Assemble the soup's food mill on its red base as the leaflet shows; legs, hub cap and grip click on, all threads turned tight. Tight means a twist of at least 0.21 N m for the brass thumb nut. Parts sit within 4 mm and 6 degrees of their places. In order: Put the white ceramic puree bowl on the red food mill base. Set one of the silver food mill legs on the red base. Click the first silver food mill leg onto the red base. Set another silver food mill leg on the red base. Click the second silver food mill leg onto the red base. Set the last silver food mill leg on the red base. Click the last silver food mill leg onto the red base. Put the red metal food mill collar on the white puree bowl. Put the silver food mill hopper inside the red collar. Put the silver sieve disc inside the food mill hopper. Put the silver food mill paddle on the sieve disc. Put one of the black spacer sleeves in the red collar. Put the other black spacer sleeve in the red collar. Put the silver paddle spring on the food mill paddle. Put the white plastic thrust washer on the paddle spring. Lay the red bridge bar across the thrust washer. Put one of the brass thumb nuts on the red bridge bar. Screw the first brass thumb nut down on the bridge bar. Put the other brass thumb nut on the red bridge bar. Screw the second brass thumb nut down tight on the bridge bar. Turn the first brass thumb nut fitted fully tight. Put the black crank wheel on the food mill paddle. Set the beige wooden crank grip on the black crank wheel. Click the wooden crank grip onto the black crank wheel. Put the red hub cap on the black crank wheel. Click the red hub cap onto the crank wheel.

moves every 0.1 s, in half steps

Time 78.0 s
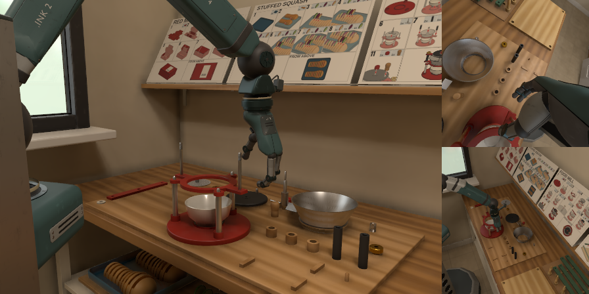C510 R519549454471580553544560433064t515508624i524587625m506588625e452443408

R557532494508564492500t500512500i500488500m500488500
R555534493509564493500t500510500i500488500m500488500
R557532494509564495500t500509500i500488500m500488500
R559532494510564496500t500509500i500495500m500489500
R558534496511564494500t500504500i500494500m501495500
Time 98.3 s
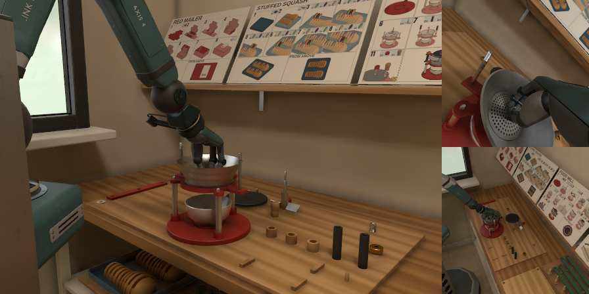C510 R493559472503600506571494570005t515536624i525556625m507556625e436438409

R498508499
hold
hold
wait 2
R500500500t501509497i498495498m499496498
Rt500503499i499498499m500499499
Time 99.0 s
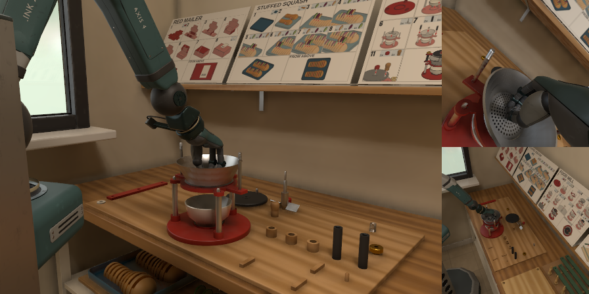C510 R493560472503600506571494570005t515536624i524557625m506556625e437438410

Rt500499500i500501500m500501500
Rt500497500i501503500m501503500
Rt500495500i500505500m500505500
Rt500492500i500508500m500509500
Rt500491500i499506500
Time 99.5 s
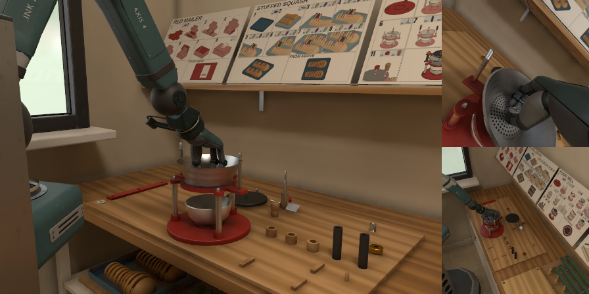C510 R493560472503600506571493570015t515532624i525562625m507562625e437438410

Rt500492500m500504500
R500498500t501490500i500505500m500504500
R500482500t501491500i500504500
R503464503t500497500
R517442511t500502500
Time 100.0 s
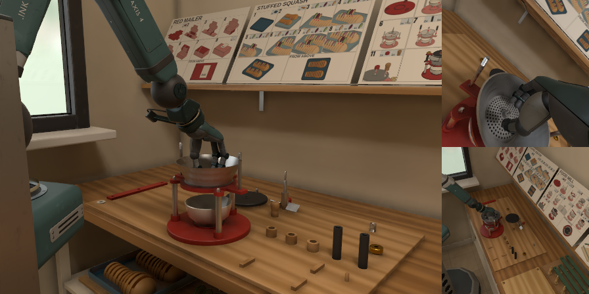C510 R493554473503600506571494570034t515520624i524569625m507569625e434437407

R535428521500502500500t500504500
R557434535500504500500
R578450548
R592476556498504499500
R596498560
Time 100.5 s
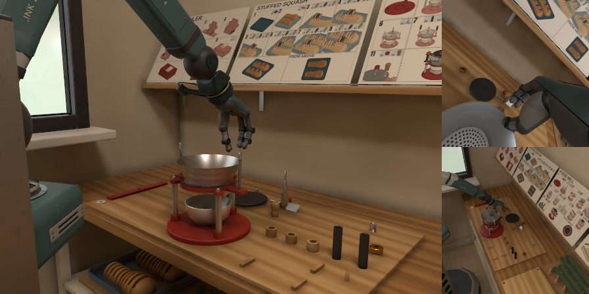C510 R512542485503600505574494568031t516524624i524569625m507569625e438438409

R596516560501504498500
R595528557
R593536557501502498500
R592540556501502498500
R583542550501502498500
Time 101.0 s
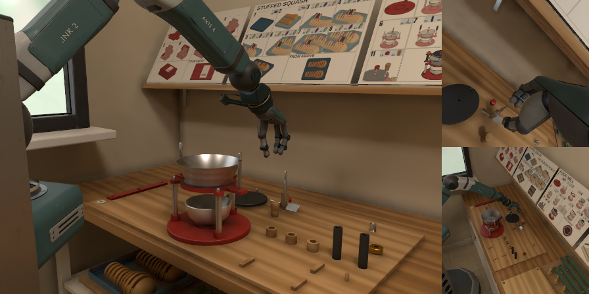C510 R537550500504600504575495566031t516524624i524569625m507569625e457453425

R567542541
R544540525
R521534511
R506520502
hold
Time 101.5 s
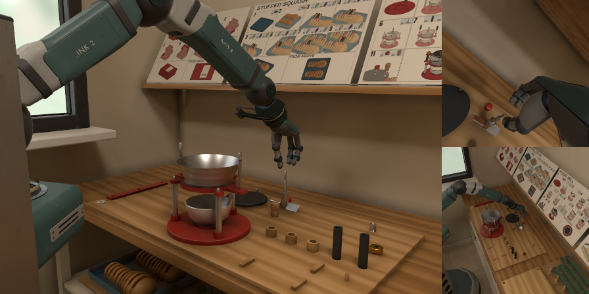C510 R546558505505600504576494565031t516524624i524569625m507569625e465464431

R500502500
hold
R500502500
R498516499
R498534499
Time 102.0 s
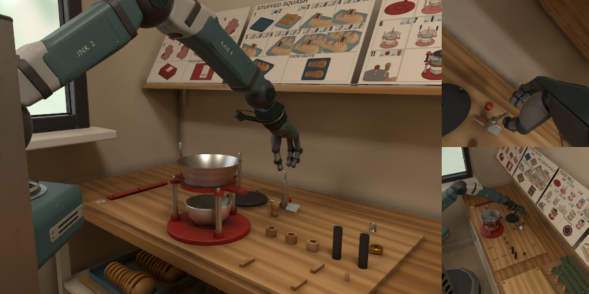C510 R545560505505600504576494565031t516524624i524569625m507569625e466465431

R500556500
R500570500
R500570500
R500562500
R500546500
